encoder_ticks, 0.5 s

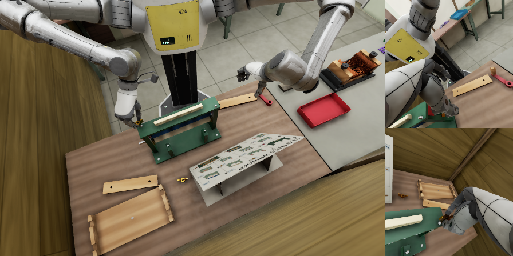R joints 120 65 -111 123 -106 75 -69, 534 -206 1081, 2 -2 -100, 89 -46 3, 4, tips 16 35 134, 19 64 136, 7 48 68, -11 46 60. L joints 102 75 -107 102 -42 93 50, 449 276 1094, 0 -1 -100, 96 27 0, 77, tips 11 -5 134, 25 -97 136, 7 -98 136, -11 -98 131. Torso joints 727. Base. Camera 896 -8 1687, -44 2 -90, 15 99 -5
3410,2784,786,3452,837,2898,1263,4,16,35,134,19,64,136,7,48,68,-11,46,60,3204,2901,832,3204,1565,3109,2621,77,11,-5,134,25,-97,136,7,-98,136,-11,-98,131,727,0,0,2048

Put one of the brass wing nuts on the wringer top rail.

3411,2775,791,3451,844,2900,1268,0,17,43,132,18,55,132,7,48,67,-11,46,60,3204,2902,832,3204,1565,3109,2621,76,11,-5,134,24,-98,136,7,-98,136,-12,-98,131,727,0,0,2048
